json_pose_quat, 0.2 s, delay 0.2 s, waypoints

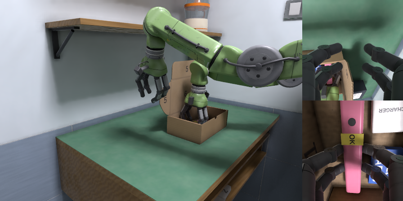R 542 24 28, 9 0 -100, -100 1 -9, 25, tips 18 -20 146, 18 21 146, -18 21 146, -18 -20 146. L 595 237 190, 26 -20 -95, 97 7 25, 33, tips 19 25 147, 18 -24 146, -18 -25 146, -18 25 146. Base. Camera 97 794 366, 65 -72 -26, -74 -67 1
{"right": {"position": [0.542, 0.024, 0.028], "rotation": [0.034, -0.701, 0.711, -0.031], "gripper": 0.025, "thumb": [0.018, -0.020, 0.146], "index": [0.018, 0.021, 0.146], "middle": [-0.018, 0.021, 0.146], "ring": [-0.018, -0.020, 0.146]}, "left": {"position": [0.595, 0.237, 0.190], "rotation": [0.165, 0.680, 0.714, 0.017], "gripper": 0.033, "thumb": [0.019, 0.025, 0.147], "index": [0.018, -0.024, 0.146], "middle": [-0.018, -0.025, 0.146], "ring": [-0.018, 0.025, 0.146]}, "base": [0.000, 0.000, 0.000]}

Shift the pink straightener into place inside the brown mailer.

{"right": {"position": [0.542, 0.024, 0.029], "rotation": [0.035, -0.702, 0.711, -0.031], "gripper": 0.026, "thumb": [0.018, -0.021, 0.147], "index": [0.018, 0.022, 0.146], "middle": [-0.018, 0.022, 0.146], "ring": [-0.018, -0.022, 0.146]}, "left": {"gripper": 0.034, "index": [0.018, -0.025, 0.146]}}
